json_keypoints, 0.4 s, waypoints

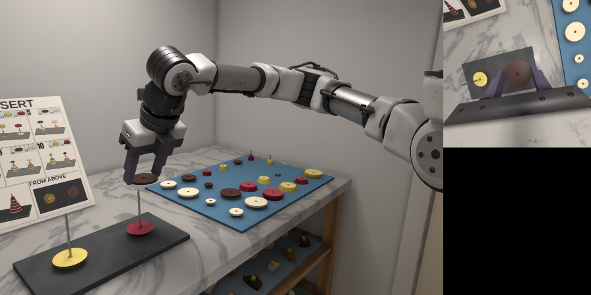R 709 229 139, 44 3 -90, 5 -100 -1, 54. Base. Camera 174 530 352, 70 -67 -25, -69 -72 2
{"arm": {"points": [656.6, 225.5, 247.2, 706.8, 265.7, 139.4, 710.8, 192.1, 139.1]}, "base": [0.0, 0.0, 0.000]}

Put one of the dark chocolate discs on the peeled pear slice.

{"arm": {"points": [646.4, 379.2, 238.7, 696.7, 418.9, 131.0, 700.6, 346.6, 130.5]}}
